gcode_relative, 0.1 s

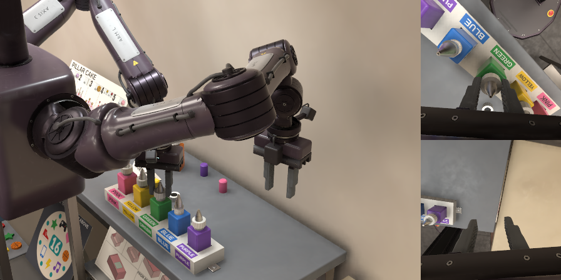R 466 -322 247, 0 0 -100, 23 -97 0, 42. L 383 8 113, -1 1 -100, -63 78 1, 31. Base. Camera -328 -1072 920, 56 69 -46, 78 -63 0

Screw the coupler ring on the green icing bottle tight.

T2 G91 G1 X0.0 Y0.0 Z0.0 A0.2 B0.1 C-8.0 S42.2
